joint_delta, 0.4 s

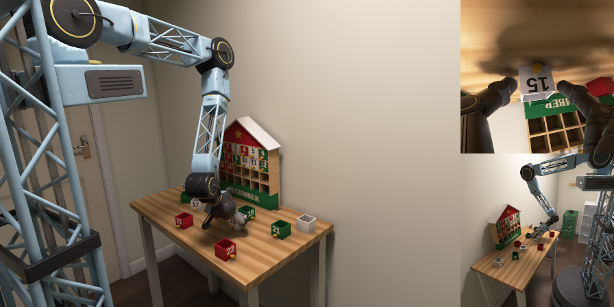R joints 4 94 -13 119 -16 -76 -66, 516 -106 38, 66 6 -75, 13 97 20, 60, tips 0 -43 176, 30 124 157, 0 41 178, -30 124 157. Torso joints 859. Camera -294 -697 562, 78 57 -25, 57 -82 -7

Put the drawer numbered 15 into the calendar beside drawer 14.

R500500500500500500500489t500506500i500500500m500494500r500500501
